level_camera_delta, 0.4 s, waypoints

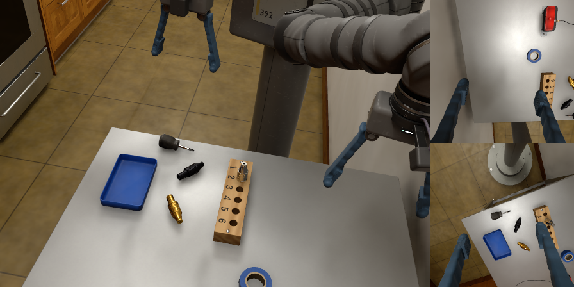R -32 497 815, 0 100 0, 93 0 -38, 124. L 277 478 430, 0 100 0, -93 0 38, 124. Camera 759, 4 68 74, 100 -7 0

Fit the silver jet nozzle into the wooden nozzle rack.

R500515495501506499477
